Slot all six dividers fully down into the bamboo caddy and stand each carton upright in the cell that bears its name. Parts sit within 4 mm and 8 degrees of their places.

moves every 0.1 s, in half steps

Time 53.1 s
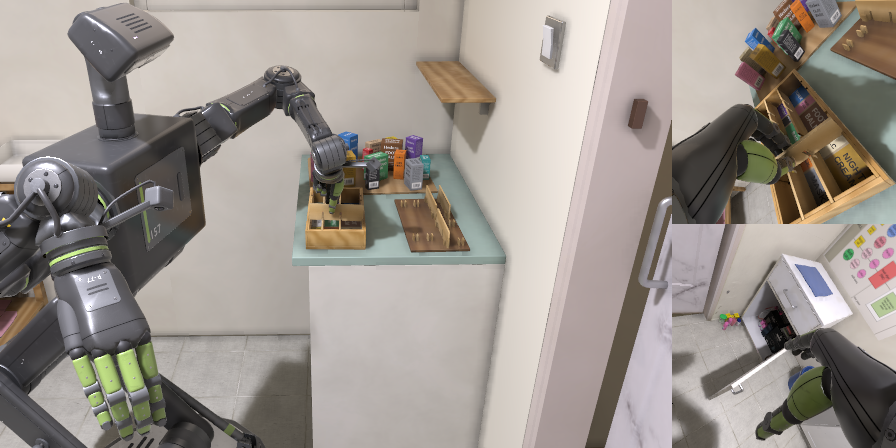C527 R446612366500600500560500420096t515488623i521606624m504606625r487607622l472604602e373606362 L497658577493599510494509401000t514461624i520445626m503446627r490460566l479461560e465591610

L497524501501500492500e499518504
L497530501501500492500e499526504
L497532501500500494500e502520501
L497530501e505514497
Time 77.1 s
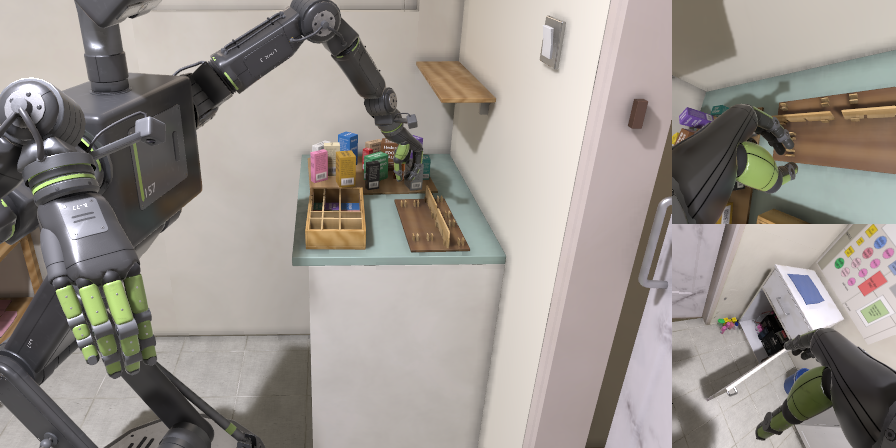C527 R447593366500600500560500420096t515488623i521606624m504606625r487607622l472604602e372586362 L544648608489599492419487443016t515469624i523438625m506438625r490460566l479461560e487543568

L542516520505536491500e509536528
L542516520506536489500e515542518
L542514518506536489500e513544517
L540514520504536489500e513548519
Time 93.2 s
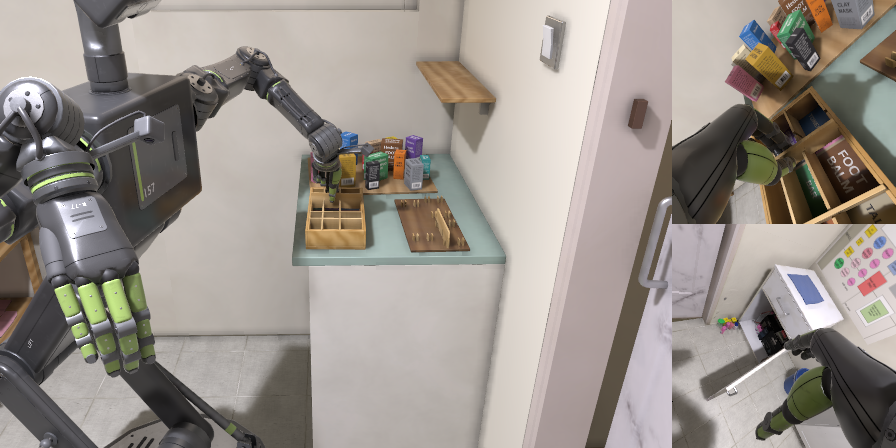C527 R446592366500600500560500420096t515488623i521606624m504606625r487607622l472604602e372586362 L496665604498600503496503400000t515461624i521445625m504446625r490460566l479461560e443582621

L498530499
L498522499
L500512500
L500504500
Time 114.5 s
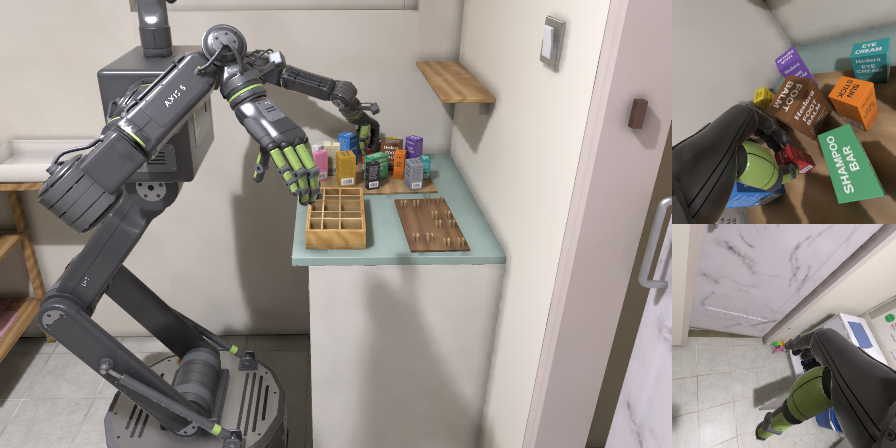C527 R480592458500600500580500441096t515488623i521606624m504606625r487607622l472604602e410586433 L523661686499600500435500424017t516470625i520437626m503438626r490460566l479461560e435597694

Li501506497m501504497
hold
hold
L500482500500506500500
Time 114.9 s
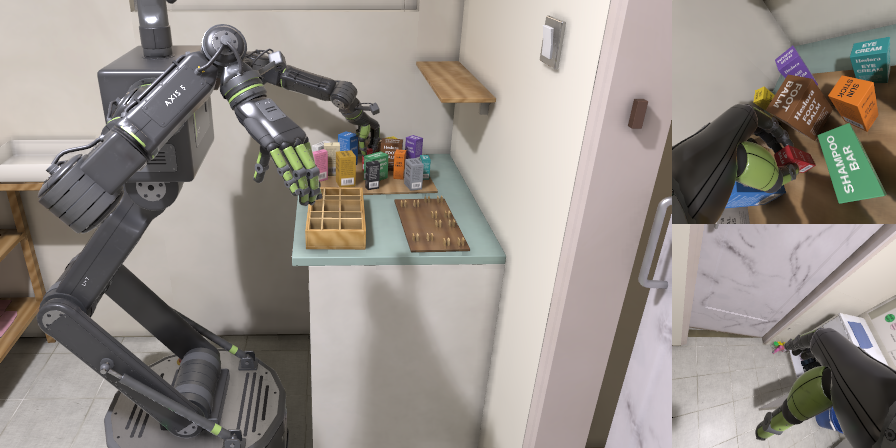C527 R480592458500600500580500441096t515488623i521606624m504606625r487607622l472604602e410586433 L523661686499600500435500424017t516470624i522438625m504438625r490460566l479461560e435597694

L500462500500514500500
L498444499500526500500
L498434499500534500500
L497428501501538498500
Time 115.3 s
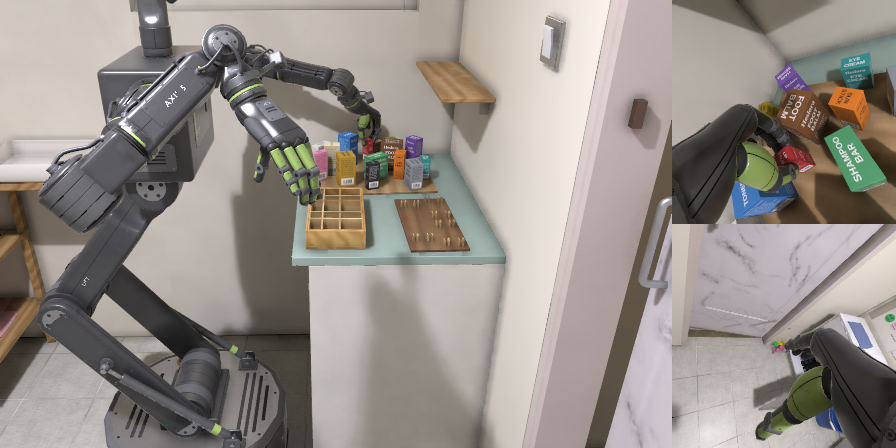C527 R480592458500600500580500441096t515488623i521606624m504606625r487607622l472604602e411586433 L523651686499600501423500437017t516470624i522438625m504438625r490460566l479461560e431593697

L498428499501538498500
L496436494500538500500
L492444487500538500500
L489452477498538499500
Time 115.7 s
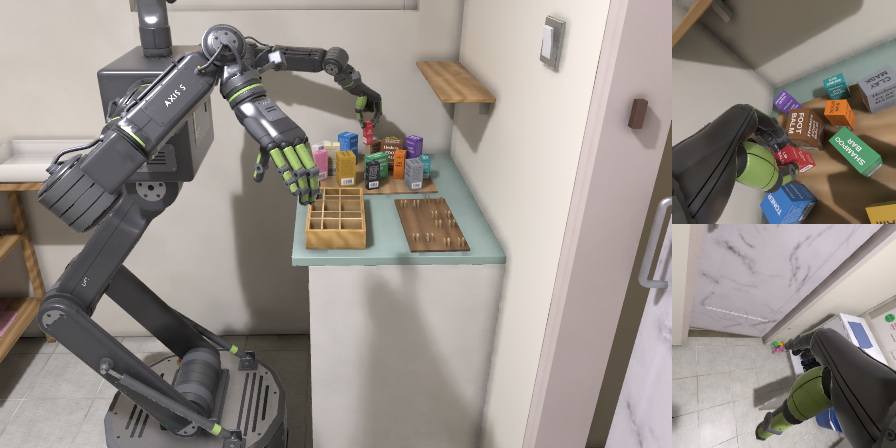C527 R480592458500600500580500441096t515488623i521606624m504606625r487607622l472604602e410586433 L523638685500600501409500458017t516470624i522438625m504438625r490460566l479461560e426589699

L484462467498540499500
L479472457500540500500
L473482449500538500500
L470492437500538500500
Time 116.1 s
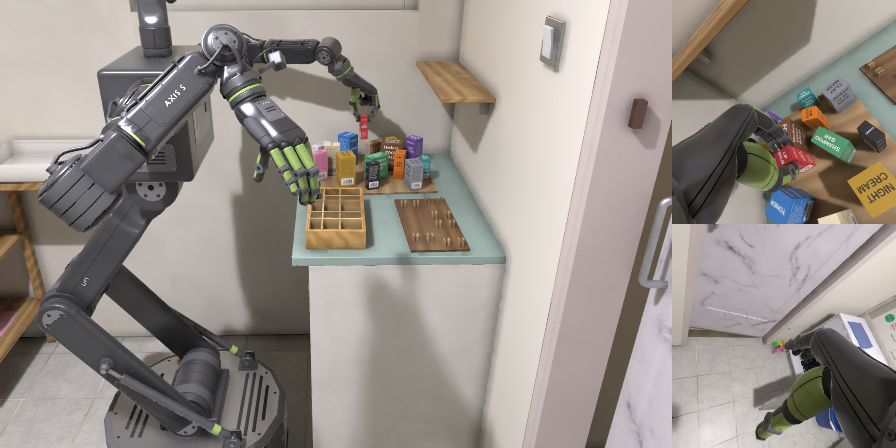C527 R480592458500600500580500441096t515488623i521606624m504606625r487607622l472604602e411586433 L518631676500600501401500489017t516470624i522438625m504438625r490460566l479461560e421587700

L468500432499538502500
L467504428499538502500
L465506427498538499500
L463506427498540499500
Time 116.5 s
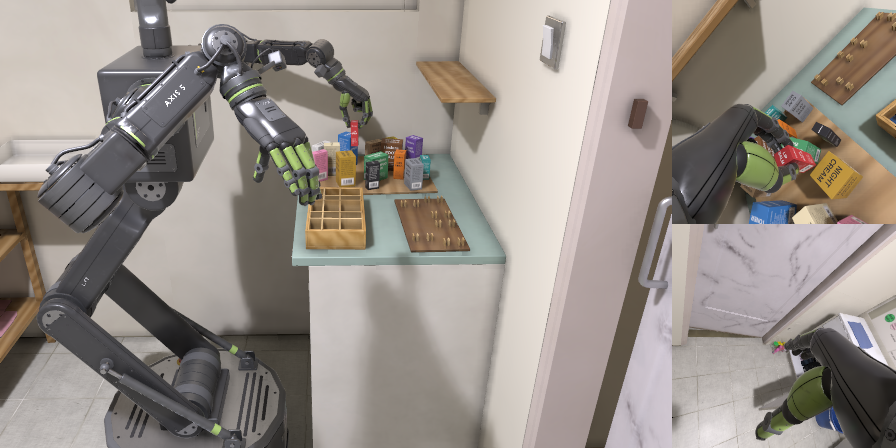C527 R480592458500600500580500440096t515488623i521606624m504606625r487607622l472604602e411586433 L511632661500600501402500518017t516470624i522438625m504438625r490460566l479461560e419586700

L465506427499538502500
L465506427499538502500e506498500
L465506427499538502500e511494499
L465504427498538499500e511498497
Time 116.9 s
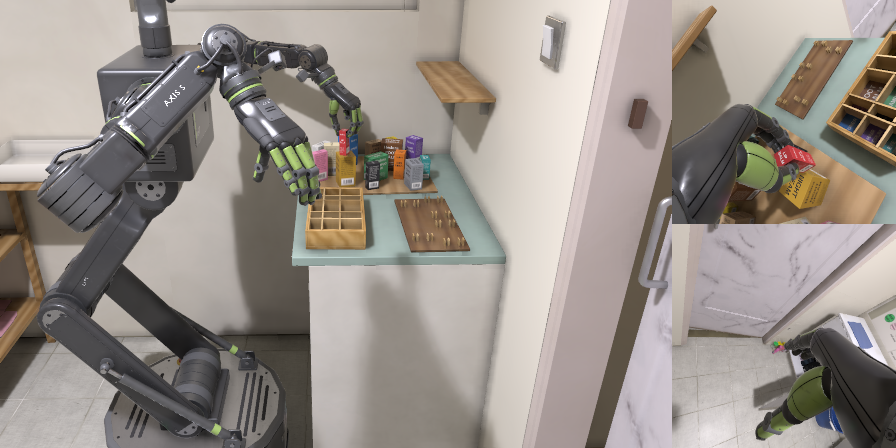C527 R480592458500600500580500441096t515488623i521606624m504606625r487607622l472604602e410585433 L504633647500600501409500542017t516470624i522438625m504438625r490460566l479461560e420586700

L465506427498538499500e516510495
L465506427499538502500e525508496
L465506427499540502500e530510493
L467504428500540500500
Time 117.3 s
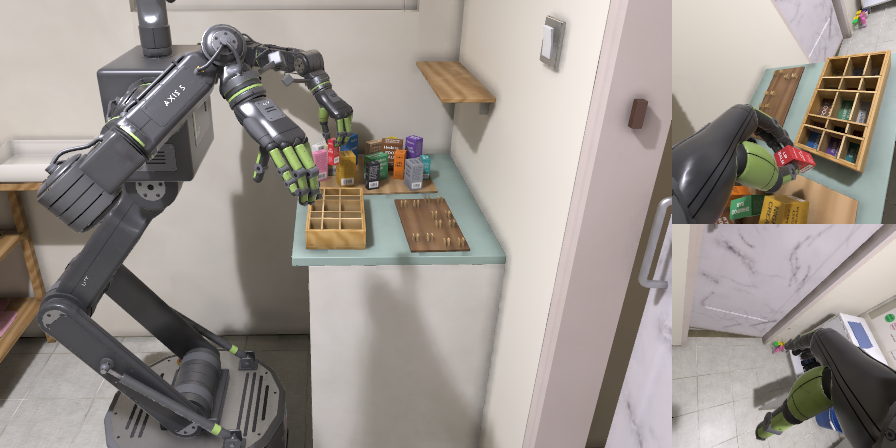C527 R480593458500600500580500440096t515488623i521606624m504606625r487607622l472604602e410586433 L496634629500600500428499569017t516470624i522438625m504438625r490460566l479461560e424588699

L467506430500538500500
L469508435497538501500
L470512444497538501500
L475516454500538500500
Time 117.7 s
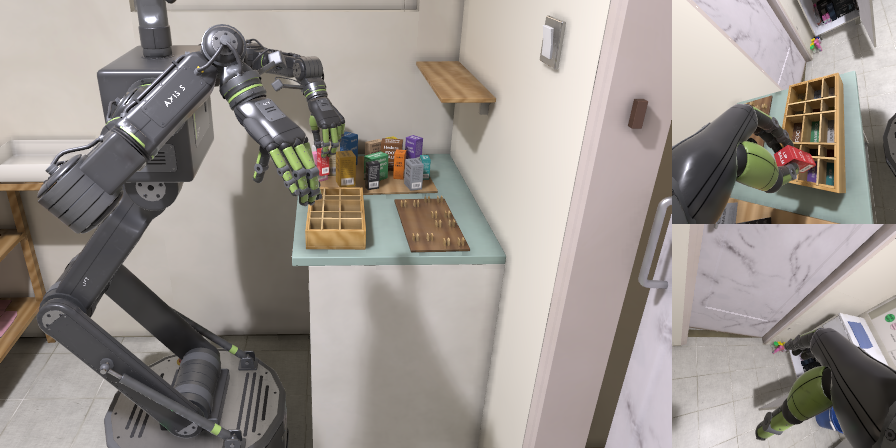C527 R480592458500600500580500440096t515488623i521606624m504606625r487607622l472604602e410586433 L489637615500600500450500587017t516470624i522438625m504438625r490460566l479461560e432591697

L481520462500538500500
L486524472499538502500
L487526481499538502500
L492528491498538499500
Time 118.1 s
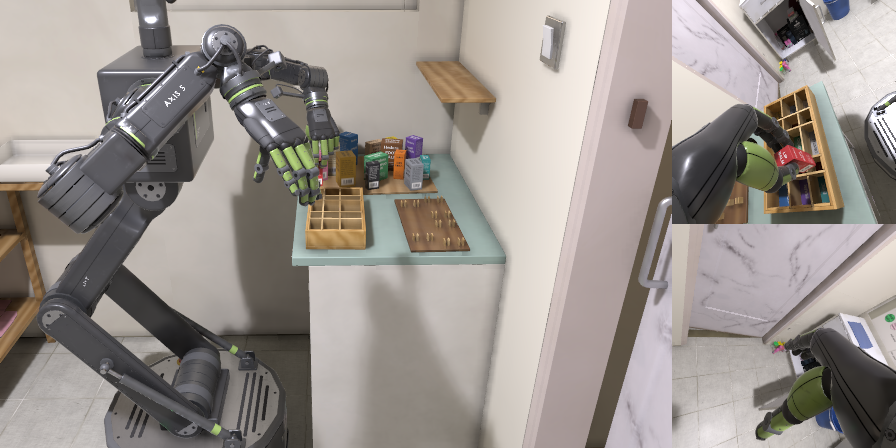C527 R480593458500600500580500441096t515488623i521606624m504606625r487607622l472604602e410586433 L485642608499600501477499597017t516470624i522438625m504438625r490460566l479461560e439595693

L494530498498536499500
L496526501500530500500
L496518501500522500500
L497508501
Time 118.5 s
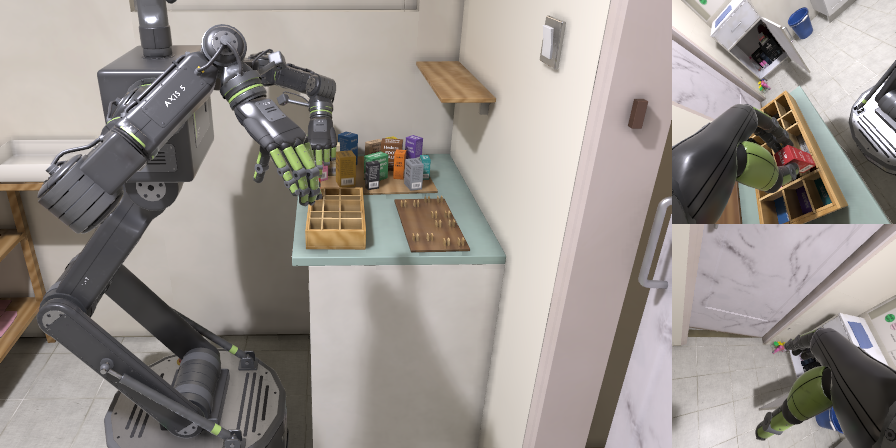C527 R480593458500600500580500441096t515488623i521606624m504606625r487607622l472604602e410586433 L485647608499600500498500600017t516470624i522438625m504438625r490460566l479461560e442598691

hold
L500500500500500500500
hold
hold
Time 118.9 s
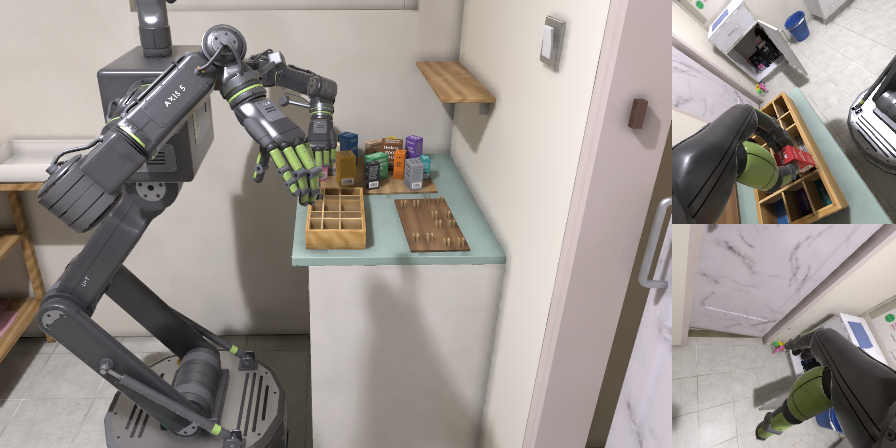C527 R480593458500600500580500441096t515488623i521606624m504606625r487607622l472604602e410586433 L485648608499600500501500600017t516470624i522438625m504438625r490460566l479461560e442598691

L502502501503502497500
L507504498506506494500
hold
L502500501
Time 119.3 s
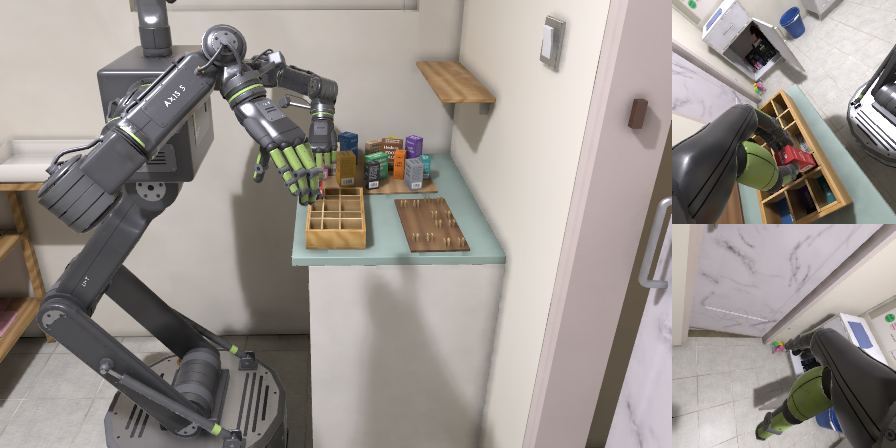C527 R480593458500600500580500440096t515488623i521606624m504606625r487607622l472604602e410586433 L486649607502600503503497600017t516470624i522438625m504438625r490460566l479461560e444599690

hold
hold
hold
L497502501
L497512501
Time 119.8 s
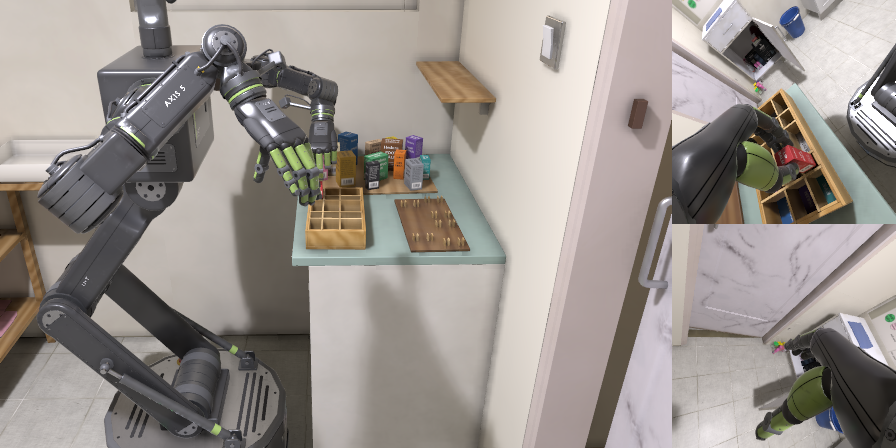C527 R480593458500600500580500441096t515488623i521606624m504606625r487607622l472604602e410586433 L486650607502600503503497600017t516470624i522438625m504438625r490460566l479461560e443599690

L497524501
L499538502e501504498
L499548502e501508496
L499542502e499514496
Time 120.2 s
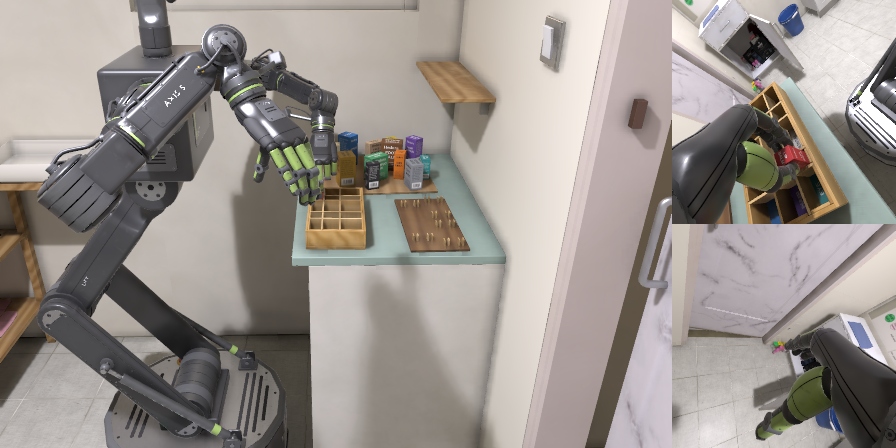C527 R480593458500600500580500441096t515488623i521606624m504606625r487607622l472604602e410586433 L486658608502600503503497600017t516470624i522438625m504438625r490460566l479461560e443600690

L497528501
L500512500
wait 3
Lt499499500i499500500m500500501
Lt501500500i500501500m500501500
Lt500502500i500498500m500498500
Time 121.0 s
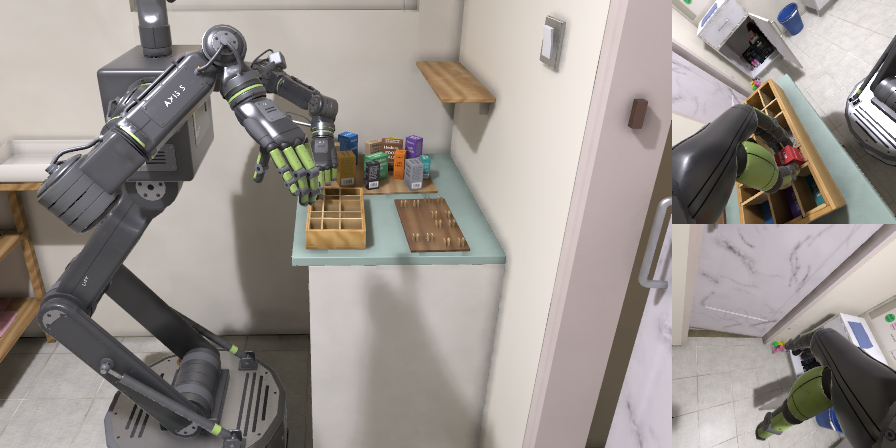C527 R480593458500600500580500441096t515488623i521606624m504606625r487607622l472604602e410586433 L486661607502600503503497600018t516471625i521438625m504438626r490460566l479461560e443602689

Lt500504500i500496500m500496499
Lt500510500i500489500m500488500
Lt500510499i501489500m501488500
Li502492500m502492500
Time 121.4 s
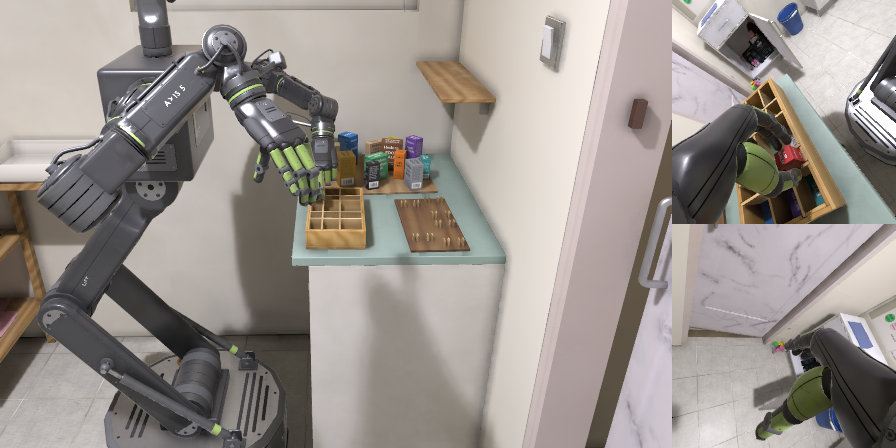C527 R480593458500600500580500440096t515488623i521606624m504606625r487607622l472604602e410586433 L486661607502600503503497600037t516480625i522428625m504427625r490460566l479461560e443602689

Lt499503500m502497500
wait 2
Lt500499500
hold
L499488502500496500500
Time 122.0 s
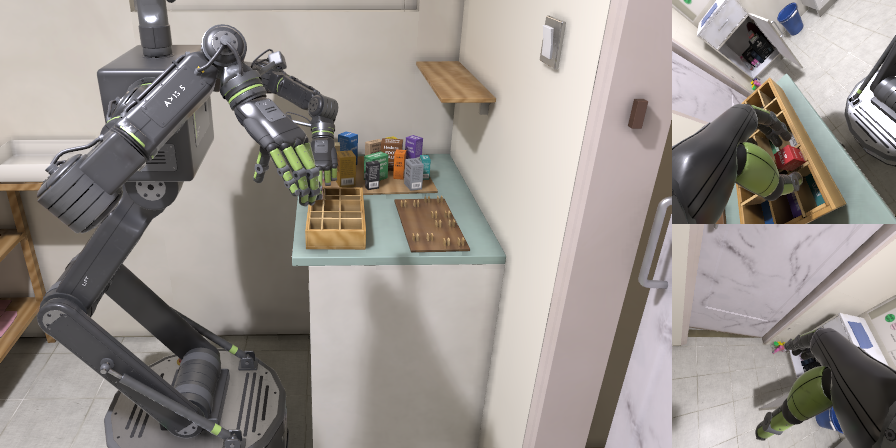C527 R480593458500600500580500441096t515488623i521606624m504606625r487607622l472604602e410586433 L486661607502600503503497600042t515482624i523425625m506425625r490460566l479461560e443602689

L499470504500490500500
L507454511500482500500
L516444520500472500500
L529446533500466500500
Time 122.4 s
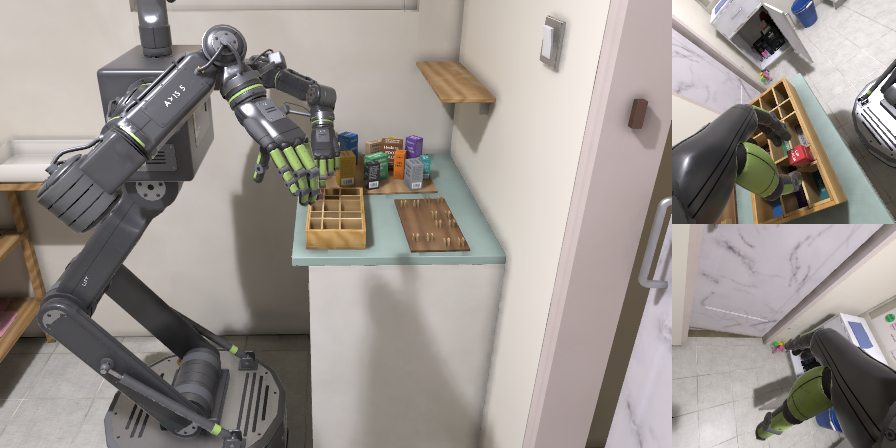C527 R480593458500600500580500441096t515488623i521606624m504606625r487607622l472604602e410586433 L488652609501600503490497599042t515482624i523425625m506425625r490460566l479461560e441598692

L542458546498464499500
L551474555498464499500
L559488562500464500500
L564496568499464502500
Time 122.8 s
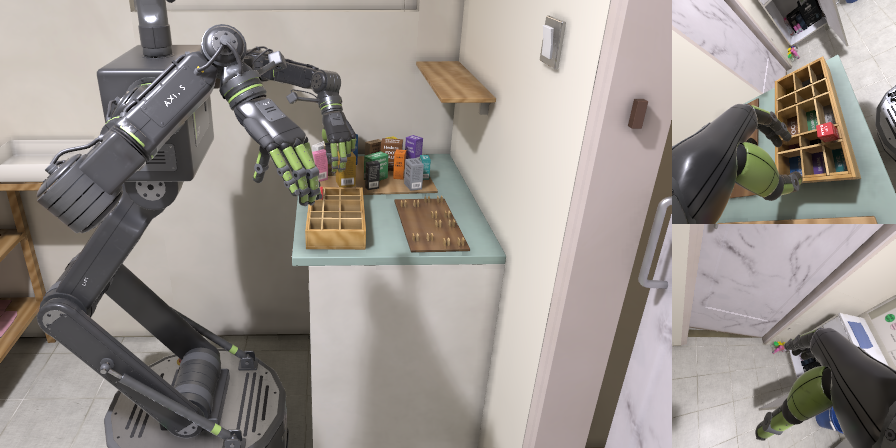C527 R480592458500600500580500441096t515488623i521606624m504606625r487607622l472604602e410586433 L497646619501600503467498594042t515482624i523425625m506425625r490460566l479461560e437595694

L567500571498464499500
L568502574498464499500
L569502572500464500500
L569502572501464498500
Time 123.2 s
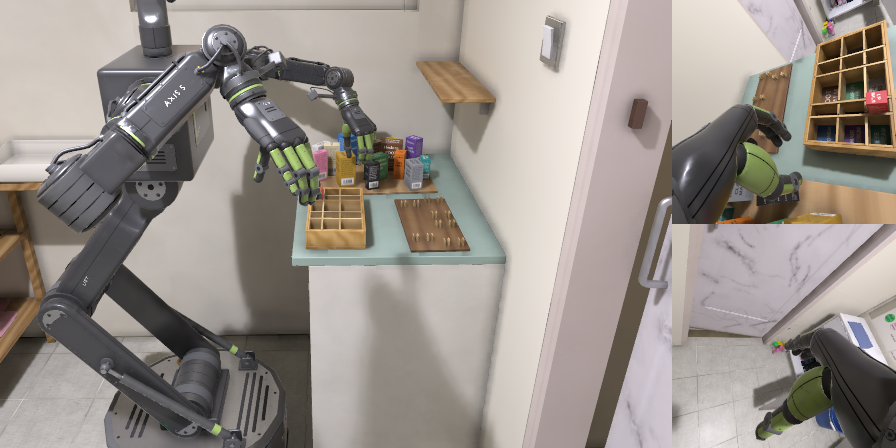C527 R480592458500600500580500441096t515488623i521606624m504606625r487607622l472604602e410586433 L514647636499600502440498580042t515482624i523425625m506425625r490460566l479461560e437595694

L569502572501464498500e515496494
L569502572500464500500e520496492
L569500570501464498500e525500489
L567502571501464498500e525504487
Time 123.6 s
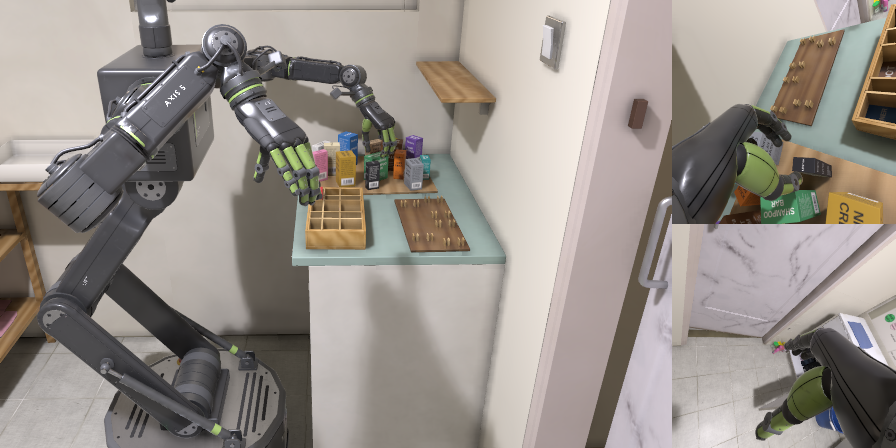C527 R480593458500600500580500440096t515488623i521606624m504606625r487607622l472604602e410586433 L529648651499600501421498561042t515482624i523425625m506425625r490460566l479461560e441595692

L565504570499464497500e530502485
L563506570499464497500e531502483
L558510566501464498500e532506481
L544512553501470498500
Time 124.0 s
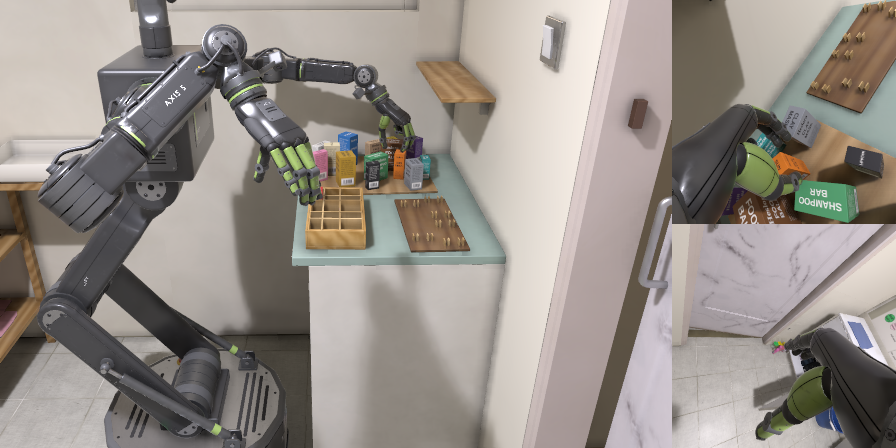C527 R480593458500600500580500440096t515488623i521606624m504606625r487607622l472604602e410586433 L543650666499600500407499538042t515482624i523425625m506425625r490460566l479461560e447596689

L525512538501476498500
L509510522503486499500
L501504509
L499500502500498500500
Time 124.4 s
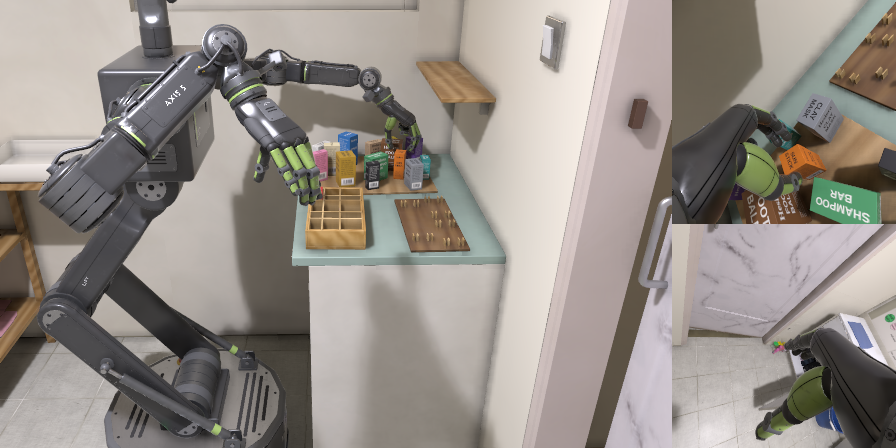C527 R480592458500600500580500441096t515488623i521606624m504606625r487607622l472604602e410586433 L547652672499600501404499527042t515482624i523425625m506425625r490460566l479461560e449597687

hold
hold
hold
L498510499
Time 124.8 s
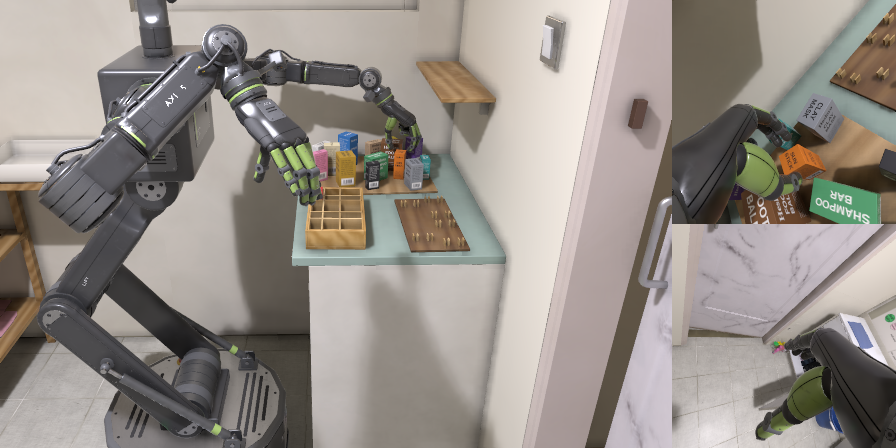C527 R480593458500600500580500440096t515488623i521606624m504606625r487607622l472604602e410586433 L547652671499600500403499526042t515482624i523425625m506425625r490460566l479461560e449597687

L497522501503500499500
L497528501
L499526502
L499514502
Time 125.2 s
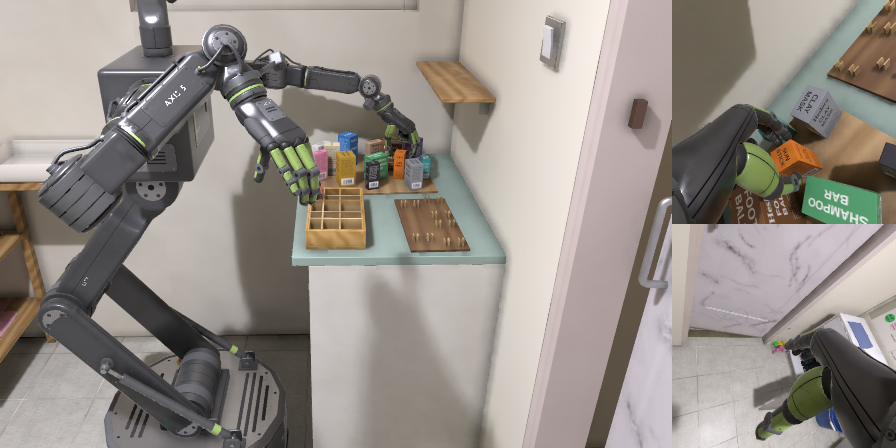C527 R480593458500600500580500440096t515488623i521606624m504606625r487607622l472604602e410586433 L547658672499600501403499526042t515482624i523425625m506425625r490460566l479461560e450599686

L497504501
hold
hold
Lt501492500i498508500m498507500
Lt501491500i498509500m498509500
